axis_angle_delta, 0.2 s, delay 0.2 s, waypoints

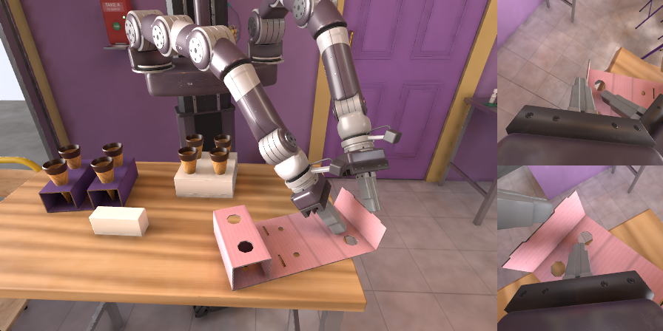R 653 122 871, 44 48 -76, 74 -67 1, 0. L 661 197 915, 64 -5 -77, -2 -100 5, 0. Base. Camera 1040 -222 1307, -82 29 -50, 34 94 0

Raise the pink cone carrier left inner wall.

right position: -0.2 0.0 -0.7; rotation: -0.35 0.93 0.10 0.6
left position: 0.0 -1.0 -0.4; rotation: -1.00 0.01 0.03 6.0
base: 0.0 0.0 0.0
